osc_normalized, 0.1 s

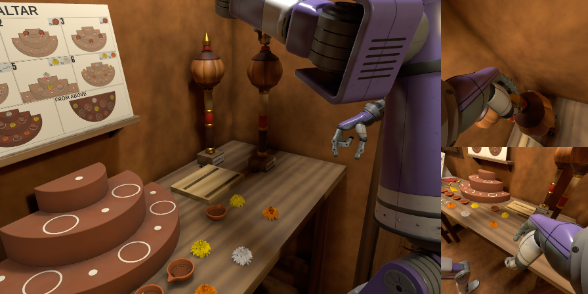R 286 -94 166, -30 29 -91, 69 72 0, 28, tips 15 17 124, 15 77 126, 6 43 75, -10 40 66. L 616 17 488, 0 1 -100, -99 15 0, 20, tips 16 -30 124, 25 -65 125, 6 -64 125, -10 -41 57. Base. Camera -428 598 562, 87 -34 -37, -37 -93 -2

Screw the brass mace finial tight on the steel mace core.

[0.000, 0.000, 0.000, 0.000, 0.000, 0.000, 0.43, 0.000, 0.000, 0.000, 0.000, 0.000, 0.000, 0.000, 0.000, 0.000, 0.000, 0.000, 0.000, 0.000, 0.000, 0.000, -0.001, -0.003, -0.306, 0.89, 0.000, 0.000, 0.000, 0.000, 0.000, 0.000, 0.000, 0.000, 0.000, 0.000, 0.000, 0.000, 0.000, 0.000, 0.000]
